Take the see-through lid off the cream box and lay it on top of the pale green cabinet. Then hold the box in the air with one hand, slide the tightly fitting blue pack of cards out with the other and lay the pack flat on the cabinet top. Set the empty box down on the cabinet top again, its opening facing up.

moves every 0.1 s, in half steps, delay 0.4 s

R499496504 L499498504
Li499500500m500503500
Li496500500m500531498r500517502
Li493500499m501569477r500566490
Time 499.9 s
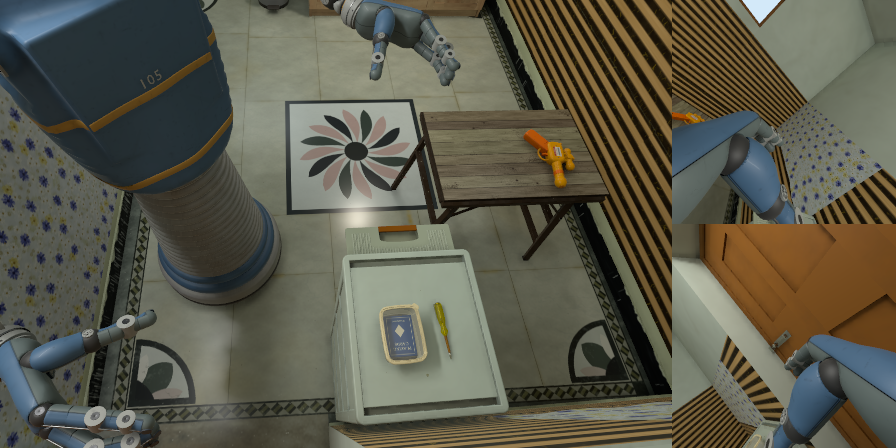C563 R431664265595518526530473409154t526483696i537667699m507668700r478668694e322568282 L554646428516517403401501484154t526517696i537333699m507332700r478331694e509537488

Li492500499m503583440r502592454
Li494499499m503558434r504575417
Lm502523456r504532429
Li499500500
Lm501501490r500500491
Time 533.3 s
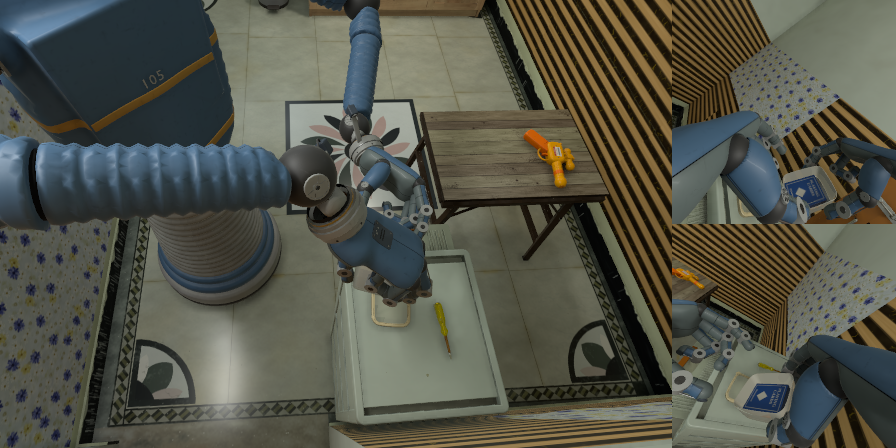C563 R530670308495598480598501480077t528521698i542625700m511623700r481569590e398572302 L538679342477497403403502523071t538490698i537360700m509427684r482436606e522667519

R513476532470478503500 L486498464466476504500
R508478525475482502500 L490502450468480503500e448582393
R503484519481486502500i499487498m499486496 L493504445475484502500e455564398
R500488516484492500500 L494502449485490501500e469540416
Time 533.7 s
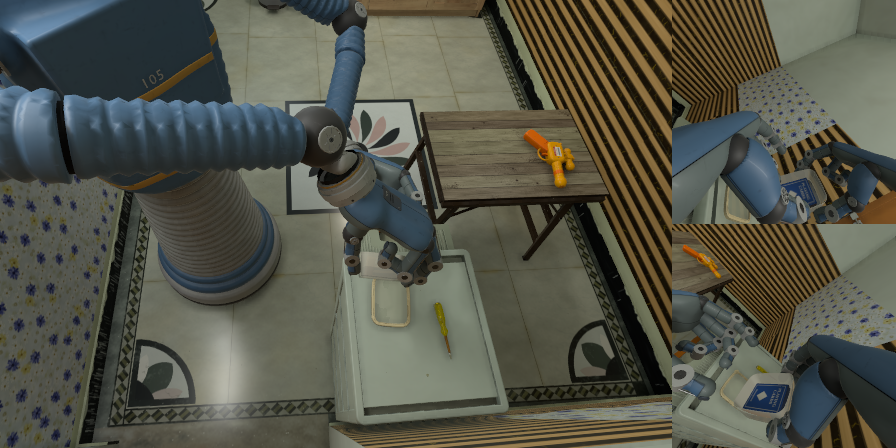C563 R533665313496591459600502495077t528521698i542625700m511623700r481569590e403566311 L535676345493477403400501507072t538490698i537360700m508424689r482436606e515681513

R497494520480496499500 L496500458494496501500e484518438
R495498528476498498500 L498498473
R496502534471500499500 L499498487
R494502533469500499500
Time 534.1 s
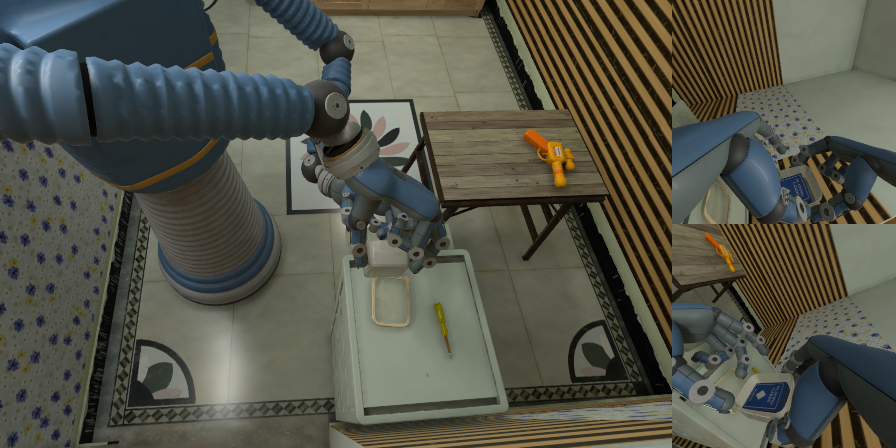C563 R536662317500584445600504505077t528521698i542625699m511623699r481569590e406562316 L535675337504459409400501496073t538490698i537360700m508422691r482436606e507693496

R494504532469500499500
R494504523473500500500
R494502515482500500500
R494502507489500501500
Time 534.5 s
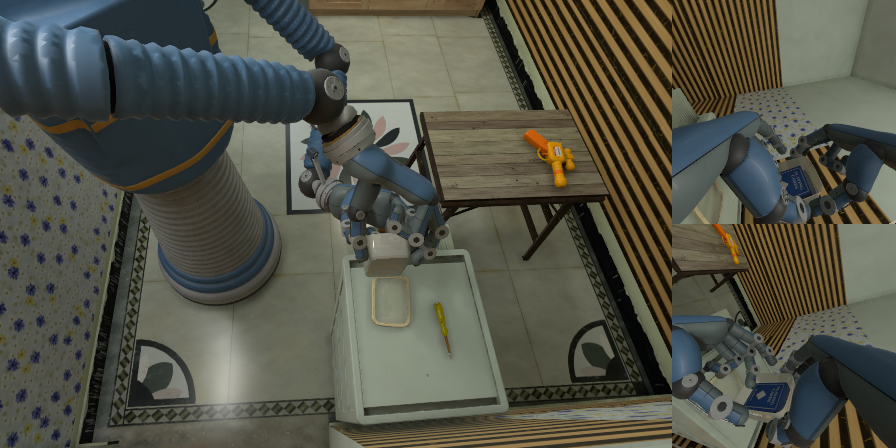C563 R536661321501574433600503506077t528521698i542625699m511622699r481569590e412560325 L535676332505457410400501495073t538490698i537360700m508422691r482436606e506693492

hold
R497496497506500501500e504520484 L496496499
R497490489514500501500
R497488479522500501500 L496496499
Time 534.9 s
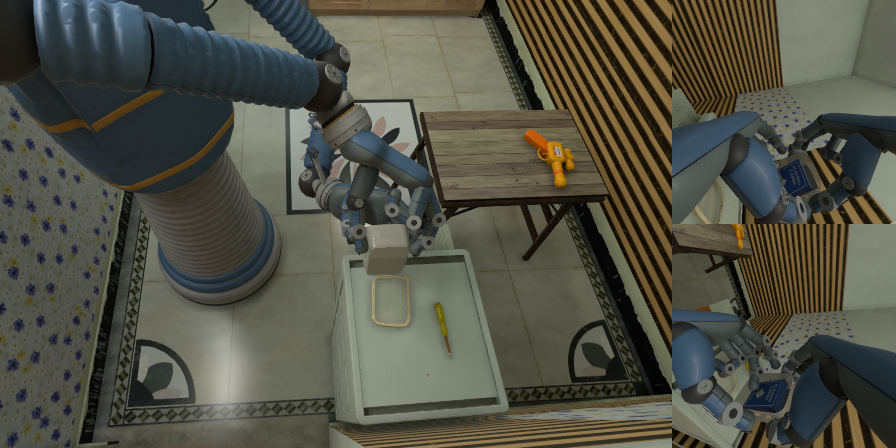C563 R535662324502563422600504505077t528521698i542625699m511622699r481569590e417559333 L535676332505458410400500495073t538490698i537360700m508422691r482436606e506693492

R496488472527500500500 Lm500499501
R497490479523500499500
R497492489515500499500 Lm500498501
Lm500499500
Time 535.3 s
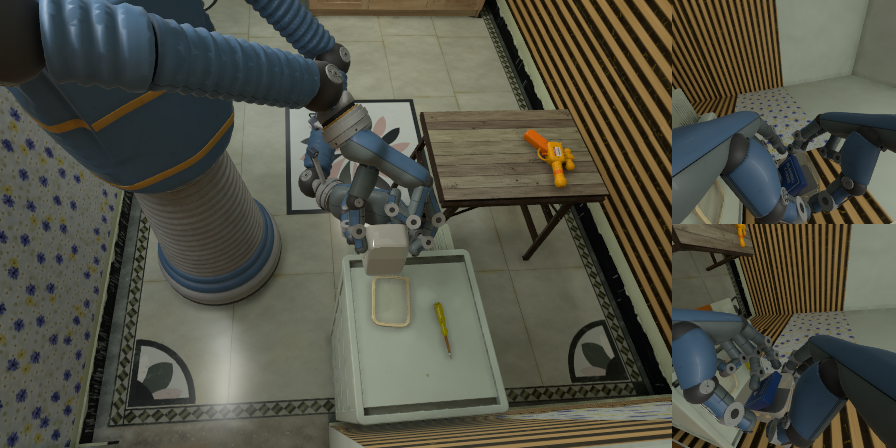C563 R535662323501565424600505505077t528521698i542625699m511622699r481569590e415560329 L535676332505458409400500495073t538490698i537360700m508422691r482436606e506693492

hold
R498496501 L498496501m500501499
Lm500501499
Lm500502499
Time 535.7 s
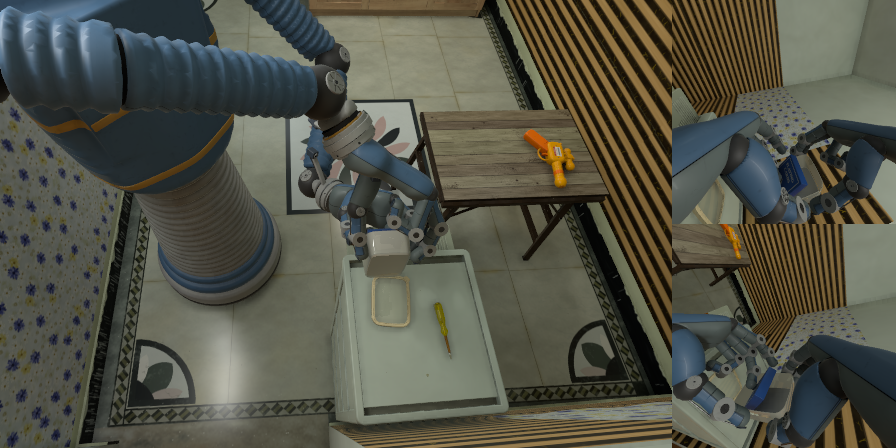C563 R535661320501574433600504506077t528521698i542625699m511622699r481569590e411560323 L535676332505458409400500495073t538490698i537360700m508421692r482436606e506693492

Rt501527496i499487499m499487497
R492498498 L495496497
R493498496 L493494496m500500501
R493498496 Lm500498502
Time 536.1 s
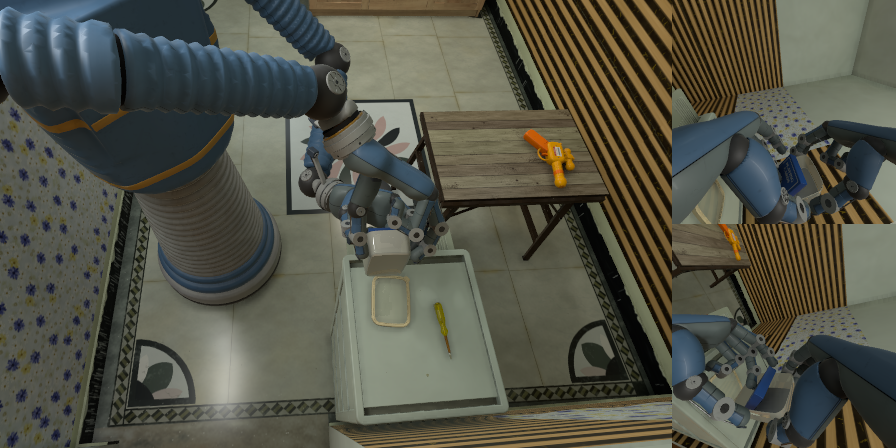C563 R536661320501574433600504506077t528521698i542625699m511622699r481569590e411560323 L535676332505458409400500495073t538490698i537360700m508422691r482436606e506693493

Lm500497503
L496496499m499497502
Lm499497501
Rt500528496 Lm500498499
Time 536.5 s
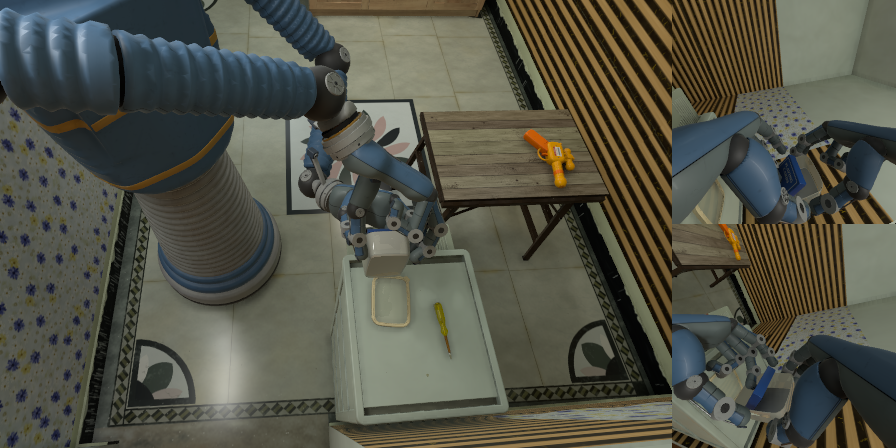C563 R535661320501574433600504506077t528521698i542625700m511622699r481569590e410560323 L534676331505458409400500495072t538490698i537360700m508423691r482436606e506693492

Lt499480500i500513500m500497502
Lt498477500i501509501m501502499
Lt499479500i504512500m501505497
Lt500488500i504513499m501508495
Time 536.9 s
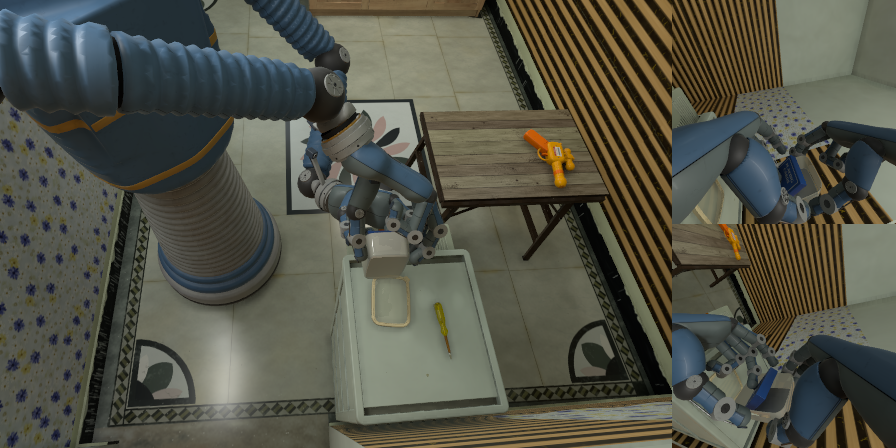C563 R535661320501574433600504506077t528521698i542625700m510622699r481569590e410560323 L534675331505458409400500495074t538490698i537360700m507420693r482436606e506693492

Lt500489500i502513499m500506496
Lt500486499i500512498m500502499
Lt500483498i499512498m500497502
Lt502480497i499512498m500495503
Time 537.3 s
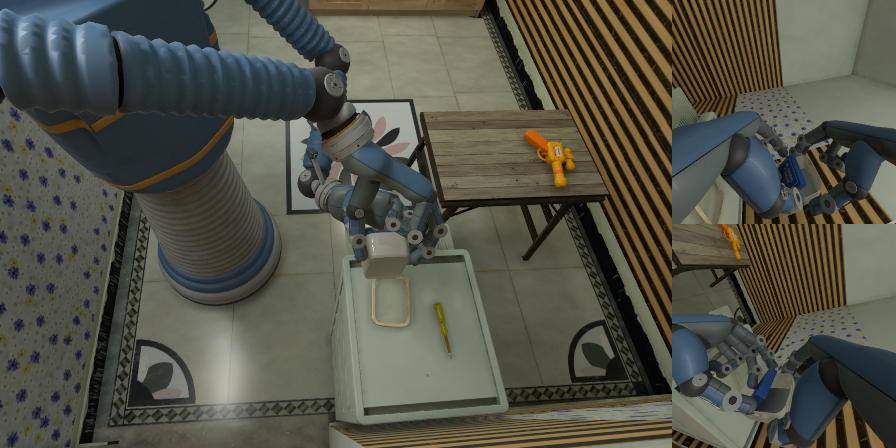C563 R535662320501574433600504506077t527522698i542625700m510623699r481569590e410560323 L534675331505458409400500495043t537467698i540374700m508423690r482436606e506693492

Lt505478496
Lt505475494
Lt505475493m499498502
L500496500t505476493m499499501
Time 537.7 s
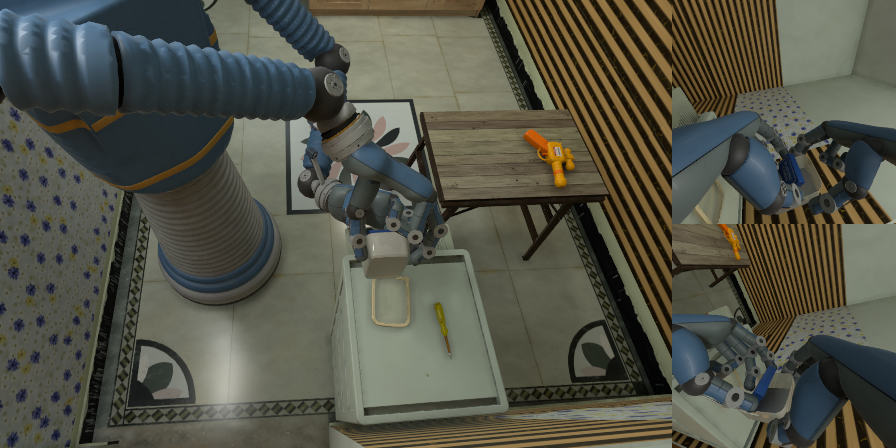C563 R535661320501574433600504506077t527522698i542625700m510623699r481569590e410560323 L534675331505458409400500495037t537465699i541379699m508425689r482436606e506693492

hold
Lt497499500m500499501
L501492504t495499500m501498501
R492498498 L500486516t497499500m501497502
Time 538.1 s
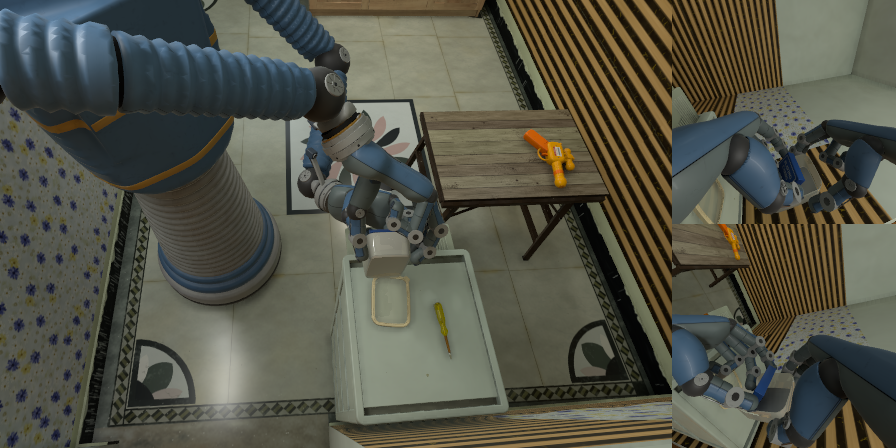C563 R535661320501574433600504505077t527522698i541626700m510623700r481569590e411560323 L534676331504458409400501495037t539462699i541376700m508423691r482436606e506693492

R492498498500498500500 L496480532500500502500t500494500
L495474546t504488499m500496503
L496474550500500498500t504482498m499496503
R497498495505504497500 L501476546506500493500e513482547
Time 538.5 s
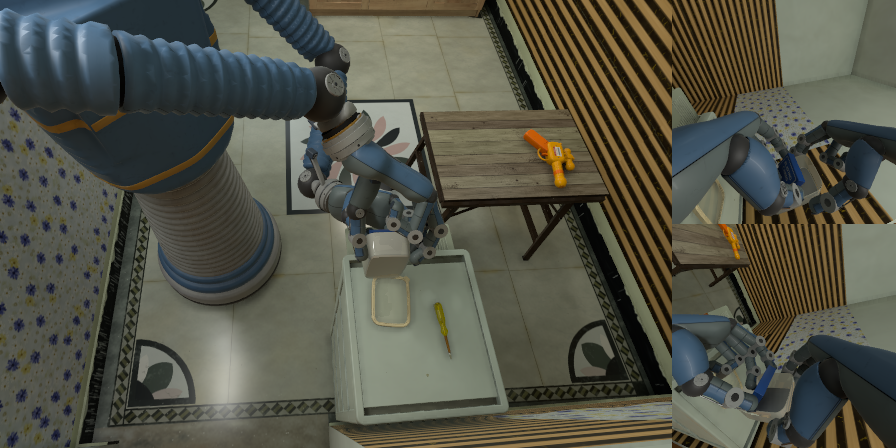C563 R535662320501574433600504506077t527522698i541626700m510623700r481569590e410560323 L535675332505458409400500495040t536468699i541381699m508423691r482436606e506693493

R499500487508508494500 L507484539513500489500
R497504477515514487500 L513490530523498483500t497491497m500504497
R497508470518518484500 L519494523530496479500t496489496m500506495
R498508467523522481500 L520496517535496476500t498487496m500507495
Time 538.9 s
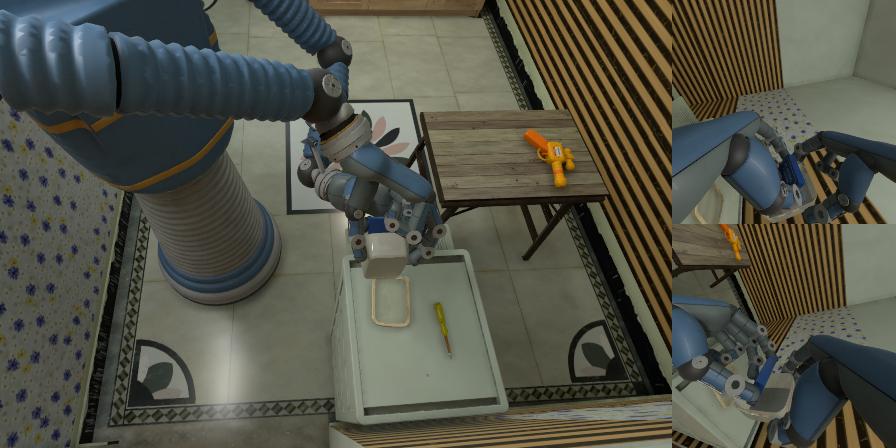C563 R535662320501574433600504506077t527522698i541626700m510623700r481569590e410560322 L534672340505459409400500494041t538467700i541380699m508420693r482436606e509690502

R497510468524524479500 L521496515537496476500t503483496
R498510467526524478500t500526496i500486498 L521494515536494478500t505479496m500499501e529454532
R497512468524524477500 L521494515538494479500t505482498m500496503e526454529
R496510464524524477500 L519494515538494480500
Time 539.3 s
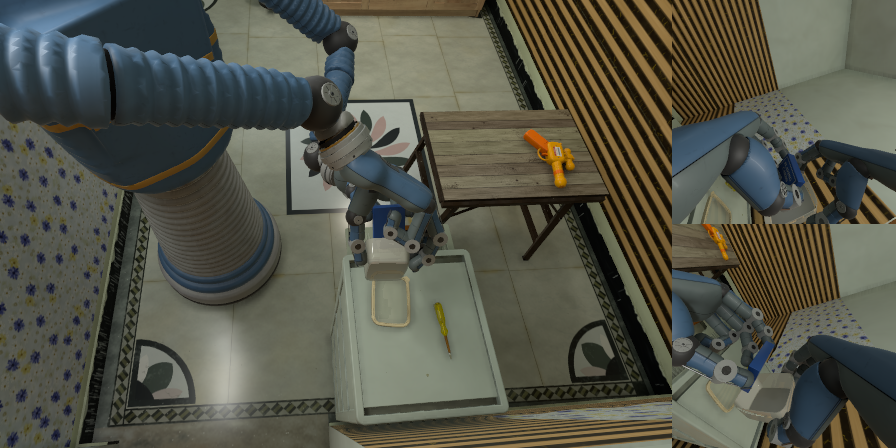C563 R535664316501580441600496497077t527522698i541626700m510623700r481569590e408563317 L538672345503473404401511494038t535466698i541380699m508425689r482436606e514683511

R496512466524524477500 L521494515538494480500
R496512464526524478500 L521496515539494483500
R496512466526524480500e488548464 L521496513539496483500
R496512466524524479500e488550464 L519494513541498485500
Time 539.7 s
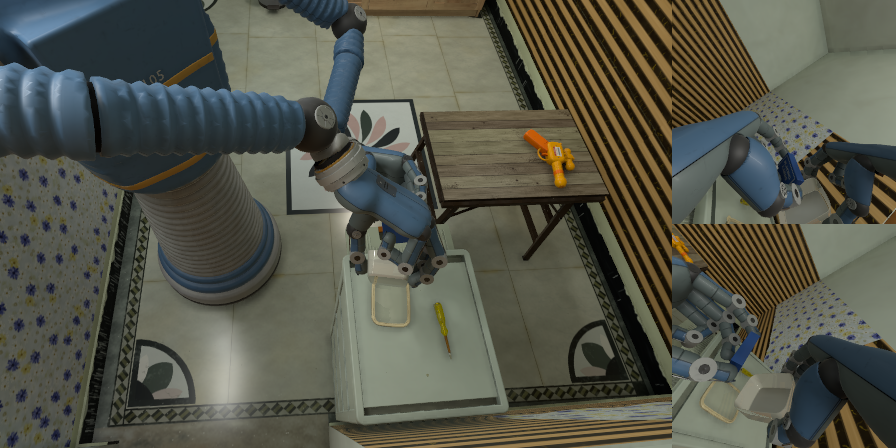C563 R536666311505589454597484480077t526522698i542625700m511623700r481569590e404568310 L542673348505497400404526494037t537463698i541377700m508424690r482436606e519673518

R496514466524524479500 L521494513541500485500
R496514466524524477500 L520494511542504488500
R496514466524524477500 L523496508542504488500
R494514466524524477500t502527497 L522498503542506488500
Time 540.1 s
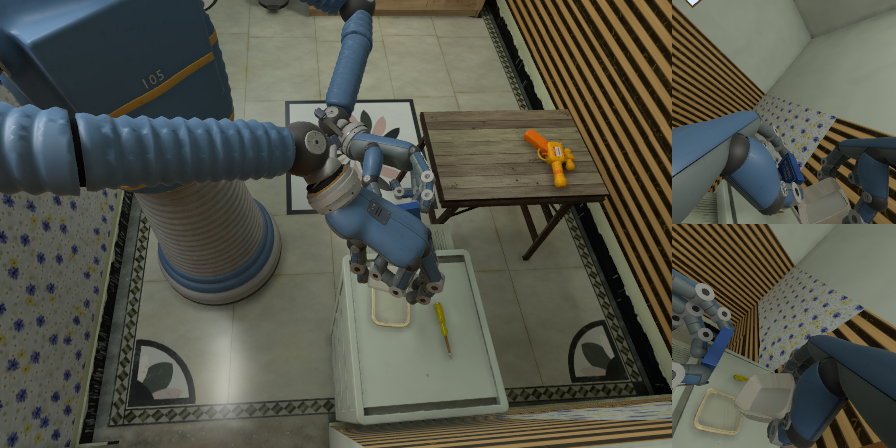C563 R536669305512594468589476461077t526521698i542625700m511623700r481569590e399574303 L547674350509521403407537499037t538463699i541377700m508423691r482436606e525662522

R494514466524524477500 L523500497540508487500e523442489
R494514466526524478500 L527504492540512487500
R496516468526524480500 L526506486540514487500
R496516468526524480500 L526508480540514487500
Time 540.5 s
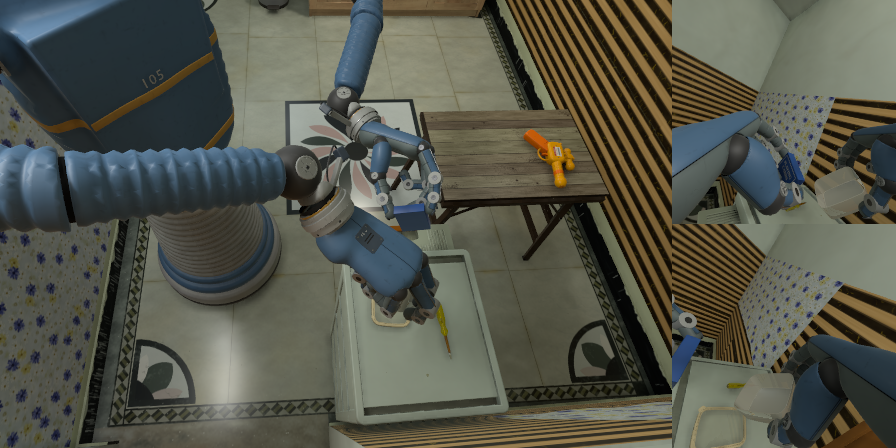C563 R537673300521596480578471444077t526521698i542625700m511623700r481569590e395581297 L552676352510545411410543511037t538463699i541377700m508423691r482436606e530648523

R495516470524524477500 L525510473540516487500
R494516468524526477500e487562478 L524514469538518487500
R494518468524524477500e490562481 L525514465536518486500
R494516468524524479500 L524516463536518486500
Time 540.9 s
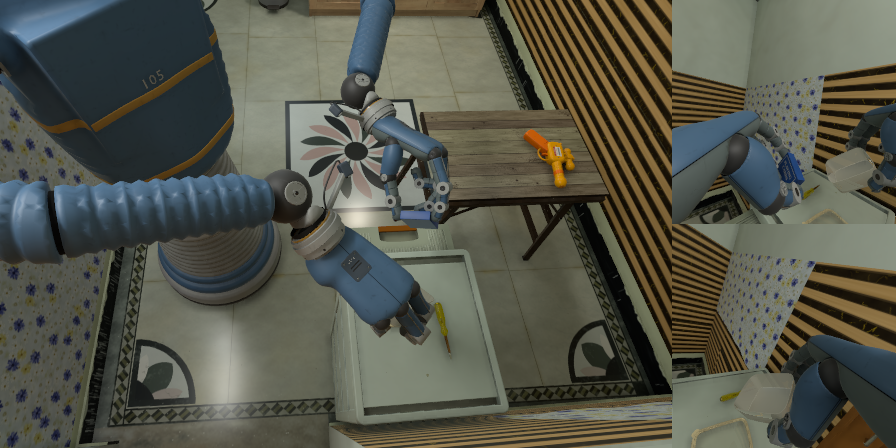C563 R537676294532594492564472428077t526521698i542625700m511623699r481569590e391588291 L557679351509566425415545529037t538463699i541377700m508423691r482436606e534637520

R493516469524524479500t503528497i499487499 L526516463536520486500
R493516469524524477500 L524518463534522486500e513440415
R495518470526524478500 L524516463533522483500e509444414
R495518472526524478500e501540496 L522518460533522483500e504448406
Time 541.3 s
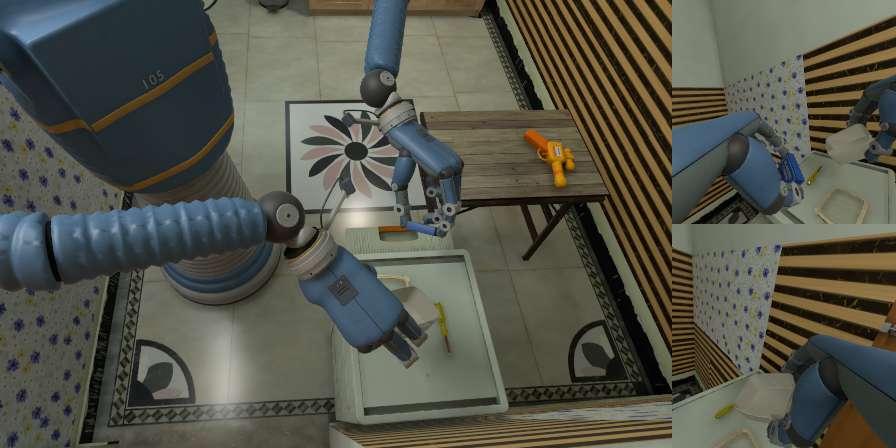C563 R537679289545589500547477415077t526521698i542625700m511623699r481569590e387597287 L562684346507582442424541550037t538463699i541377700m508423691r482436606e538625510

R495518470524524477500e495556495 L522518460531522483500
R495516472522524479500e495562495 L522518462531522481500
R494518474521522482500 L521520464531522481500
R497508481516516483500 L520516460530524479500
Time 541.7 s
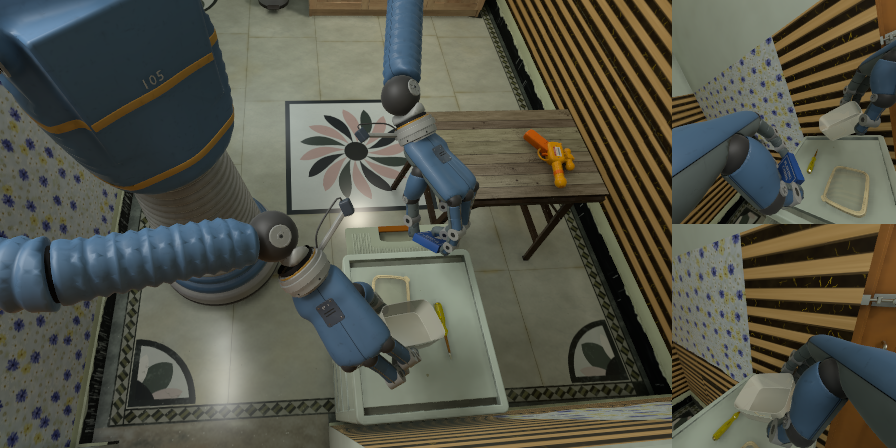C563 R538682284557582506531486406077t527522698i542625700m511623699r481569590e384605284 L567689340507592461436534569037t538463699i541377700m508423691r482436606e539613496

R495506486511512488500 L520520462530522479500
L520524462530522479500
R498498500 L519526464530520477500
L514540468530518477500e471514390
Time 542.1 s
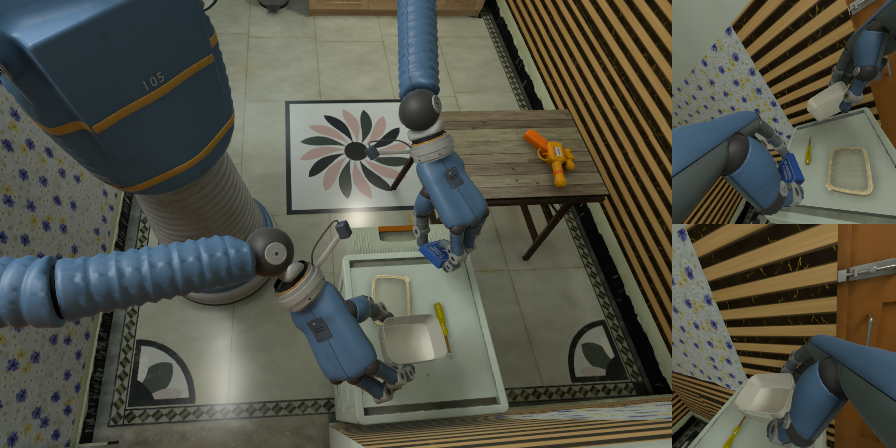C563 R539685278568572508515497401077t527522698i542625700m511623699r481569590e381613283 L572693334512597479451524584037t538463699i541377700m508423691r482436606e538602480

L506558475529514476500
L499568485524510479500
L495564495516506483500
L494550501509504490500
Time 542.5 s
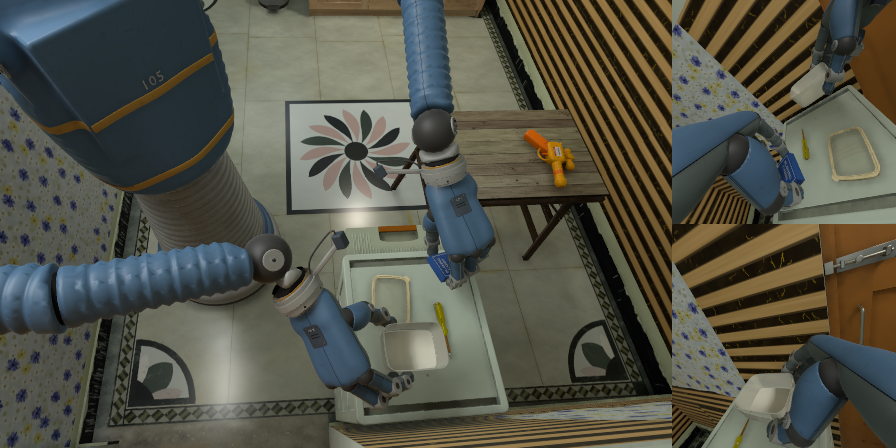C563 R538686277572569508511500401077t527522698i542625700m511623699r481569590e381615283 L577699328522597497466511593037t539463699i541377700m508423691r482436606e533597462

L495534503
L495518503
hold
L495498503
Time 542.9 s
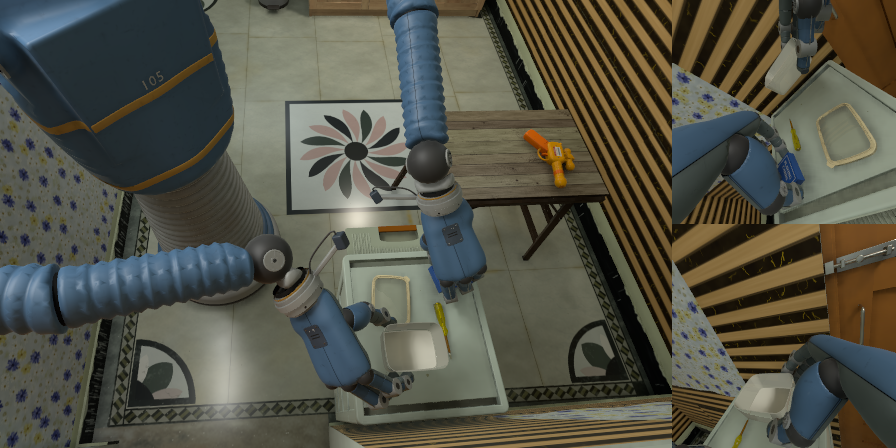C563 R538686277571570508512500401077t527522698i542625700m511623699r481569590e381615283 L578710326533594509473500596037t539463699i541377700m508423691r482436606e530601451

hold
hold
hold
hold
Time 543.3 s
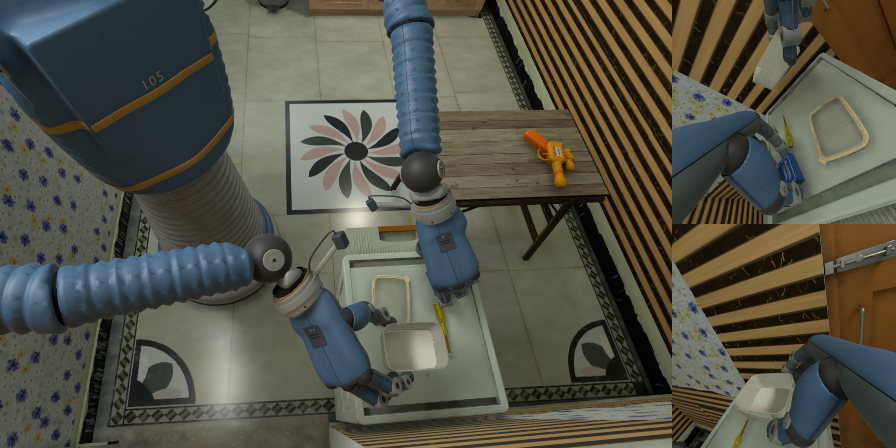C563 R538686277571570508512500401077t527522698i542625700m511623699r481569590e381615283 L578714326534593510473500596037t539463699i541377700m508423691r482436606e530603450

R499496504
R500496508
hold
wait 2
Lt498499500i499513498m500499501
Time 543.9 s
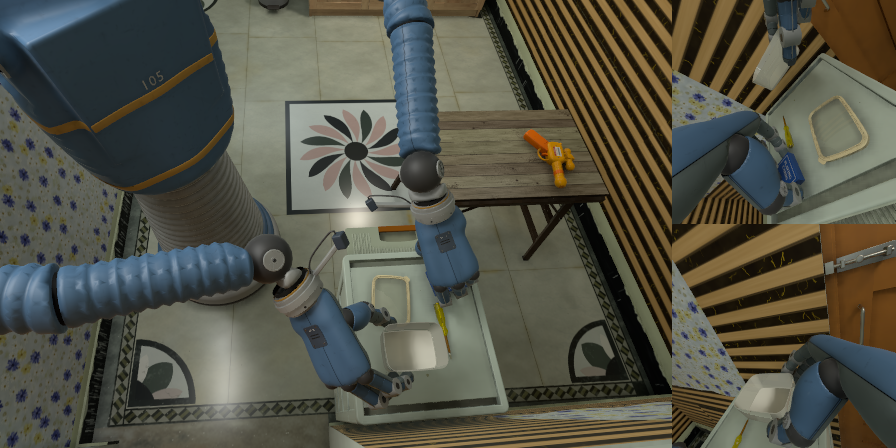C563 R538686277571570508512500401077t527522698i542625700m511623699r481569590e381615283 L578714326534593509473500596037t539463699i541377700m508423691r482436606e530603450

Lt499499500i499506499
Lt500499500i500499500m500500499
Lt501498499i500496500
Rt503527496i498486498 Lt501500499i501496500
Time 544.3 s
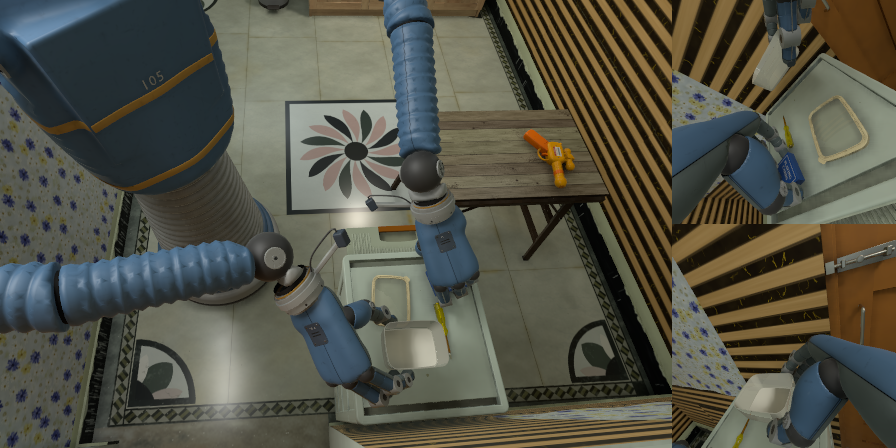C563 R539686278571570508512500401077t527522698i542625700m511623699r481569590e381615283 L578714326534593509473500596038t538463699i541377700m508423691r482436606e530603450

Lt501503500i501496501m500500501
Lt497512500i497490501m502512479
L497498503t493517500i494487501m503515456
Lt491513499i489490500m502508448
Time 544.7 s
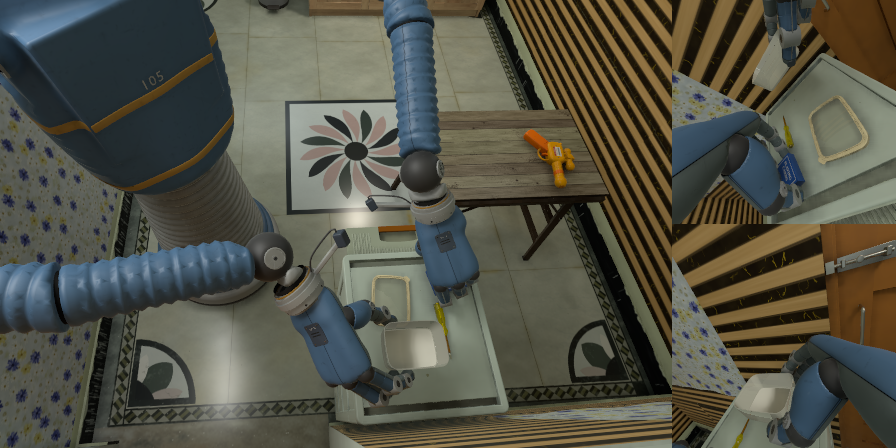C563 R539686278571570508512500401077t527522698i542625700m511623699r481569590e381615283 L578714326534593509473500596041t538465699i541375699m508423690r482436606e530603450

Lt493506499i492497499m501498464
Lt496501499i493503499m500495479
R502504500 L497486503t497501500i496505500m500498492
R509518498 L497472503i497506500m500498494
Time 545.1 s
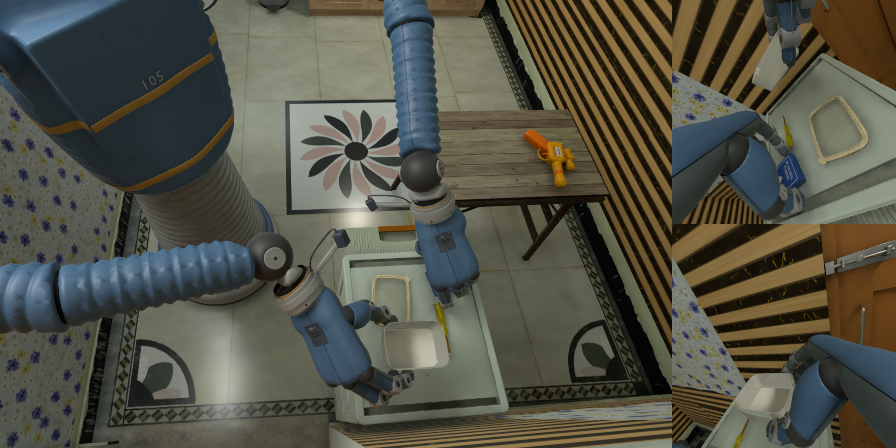C563 R539686278571570508512500401077t528522698i541625700m510623699r481569590e381615283 L578714326534593509473500596054t533479699i537362701m510437654r482436606e530603450

R520542495502500500500 L496446507m500497495
R529564493 L494424517
R527582492e544564529 L492408533e505462530
R519590497t501527496 L487404552e510458552
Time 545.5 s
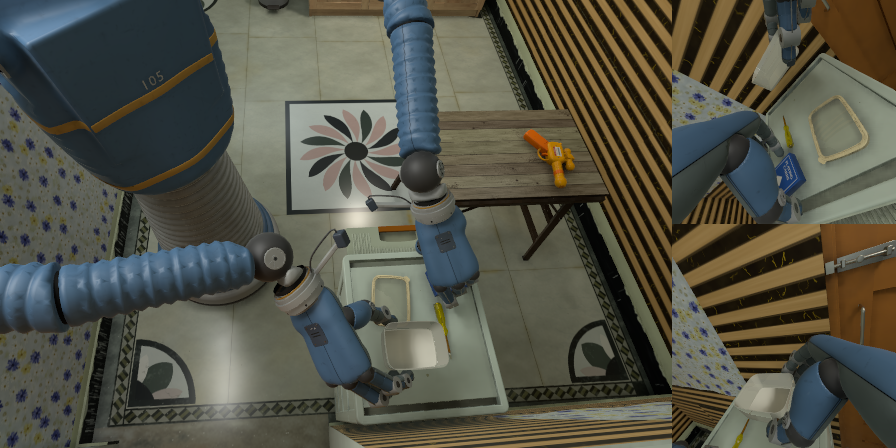C563 R539688277571570508512500401077t528522698i541625700m510623699r481569590e382616283 L578712326534593509473500596058t527483698i527366700m511433624r482436606e530602451

R506582499499502498500 L485408570
R501564502 L480412580
R498542501 L482418582
R498530501 L481424576
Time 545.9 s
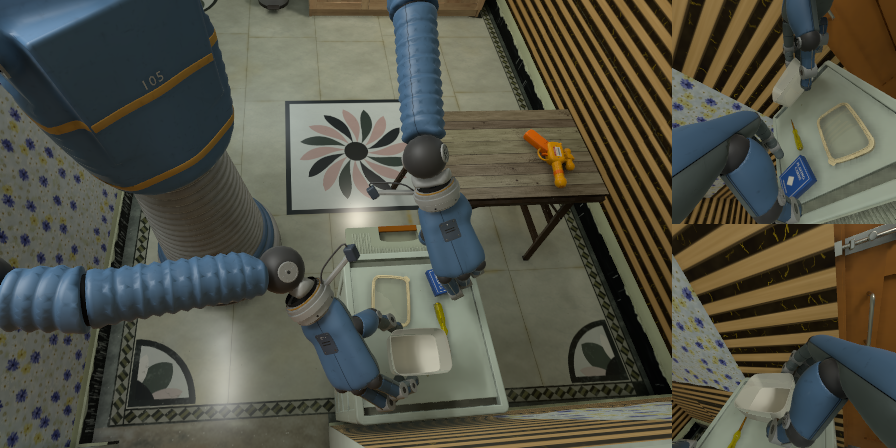C563 R544700276570570510512501401077t528522698i541625700m510623699r481569590e388624287 L577700329535593508473501596058t527483698i527368700m511430620r482436606e532592459

R496518501 L486438565
L489454547
L493474529
L495488513504498501500
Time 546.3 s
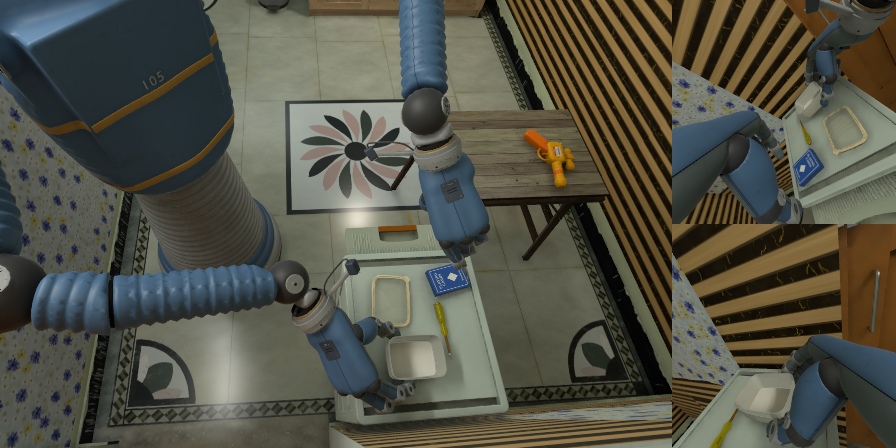C563 R545711276571570509512501401077t527522698i541625700m510623699r481569590e389630289 L574684342536593507474503596058t527483698i527368700m511430620r482436606e533582475

R496502499
hold
hold
hold
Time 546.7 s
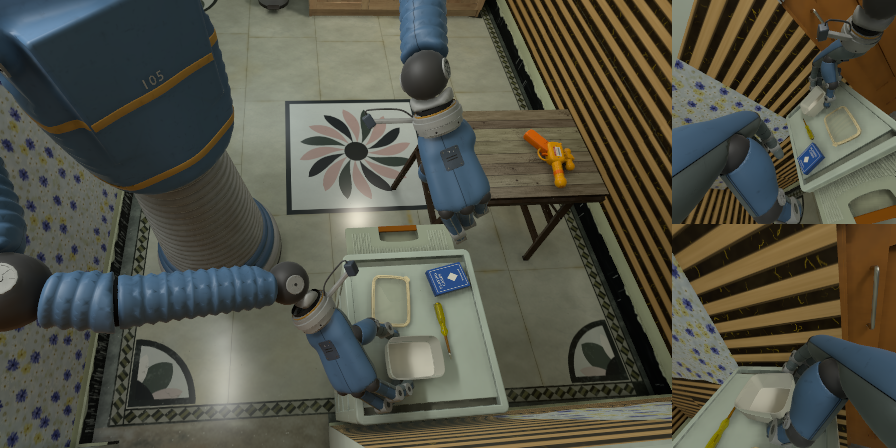C563 R545713276571569508512500401077t527521698i541625700m510623699r481569590e390631289 L573676350535593508474502596058t527483698i527368700m511430620r482436606e533579481

hold
L496496501
L497496503
R496502501
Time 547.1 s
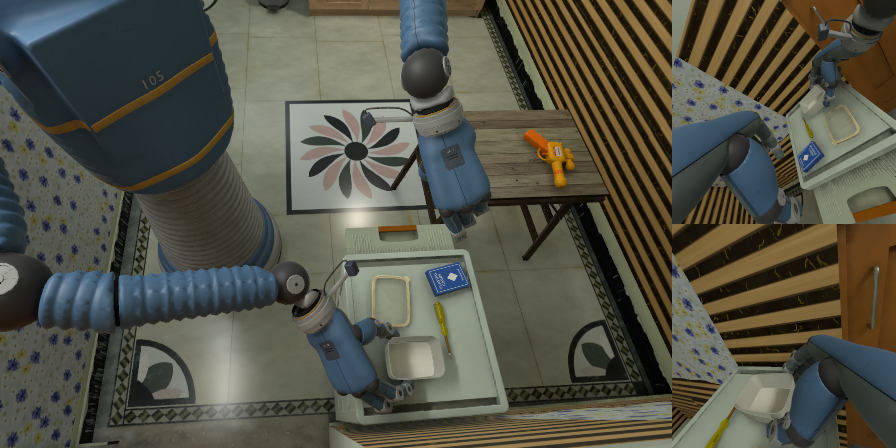C563 R545713276571570508511500401077t527521698i541625700m511622699r481569590e390631289 L573677351535593509473501596058t527483698i527368700m511430620r482436606e533578481

Rt500527496m500487497
hold
hold
R496496501500500500500
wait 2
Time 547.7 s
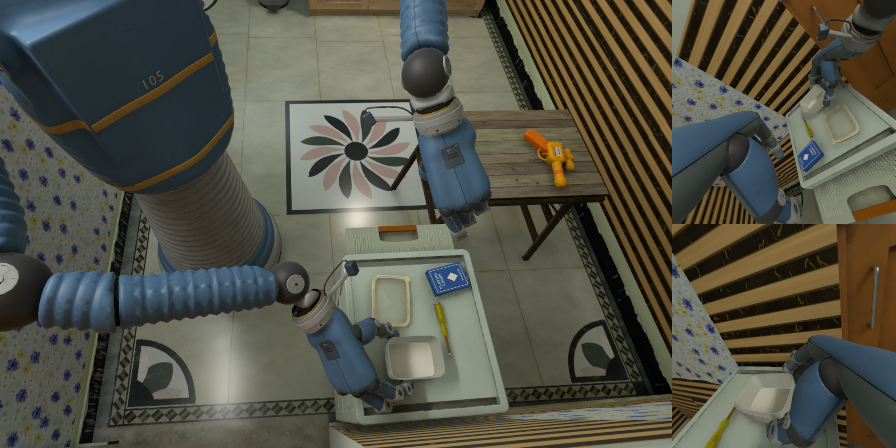C563 R545713276571570508511500401077t527521698i541625700m511622699r481569590e390631289 L573676351535593509473501596058t527483698i527368700m511430620r482436606e533578481

hold
Rt501522498i500489499m500490498
Rt500508500i500496500m500496500
Rt500499500i500501500m500501500
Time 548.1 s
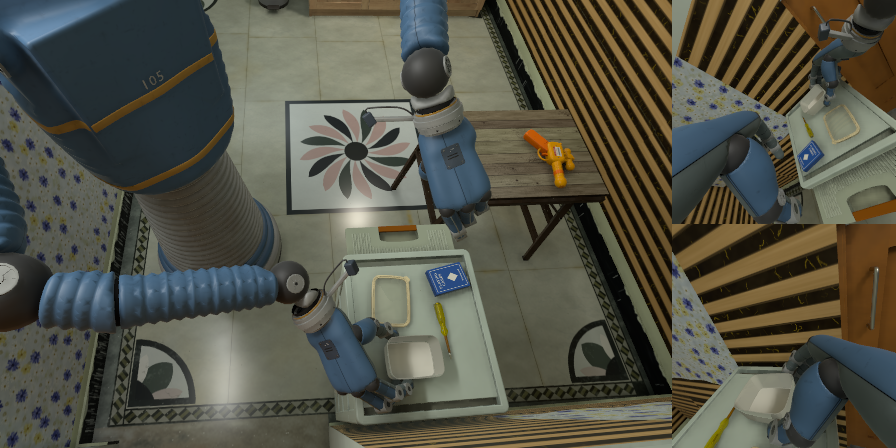C563 R545713276571570508511499401077t526521698i541625700m511622699r481569590e390631289 L573677351535593509473500596058t527483698i527368700m511430620r482436606e533578481

Rt500498500i499502500m500502500
Rt500498500i500503500m500503500
Rt500497500i500504500m500504500
Rt500491500i500511500m500514500r501497507
Rt500492500m500516500r501498508
Rt500497500i500506500m500514500r500498508
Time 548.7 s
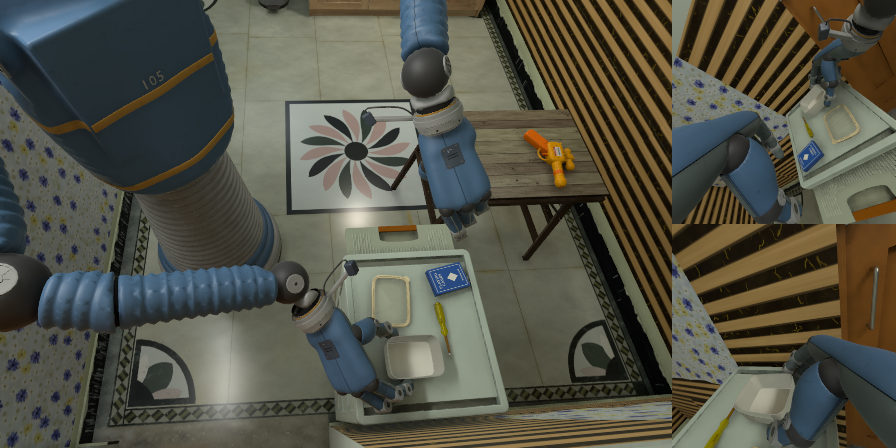C563 R545713276571570508511500401081t526518698i541627700m511625699r481569590e390631289 L573676351535593509473501596058t527483698i527368700m511430620r482436606e533578481

Rr500499509
R496496499m500498500r500498508
R492484500502500500500m500495500
R484470500m500495500r500500502
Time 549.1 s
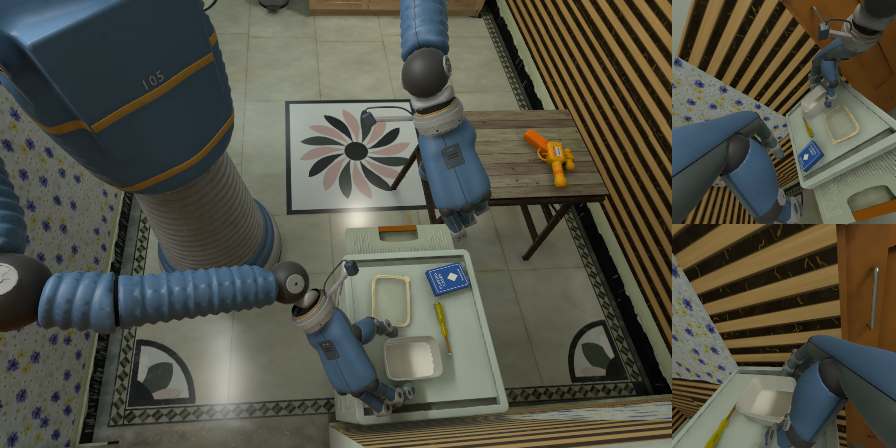C563 R545713276571570508511500401102t526510698i541637700m511640700r482567597e390631289 L573677351535593509473500596058t527483698i527368700m511430620r482436606e533578481

R475450502r500500501
R470438505
R466428512
R466424522e479466485 L496496501
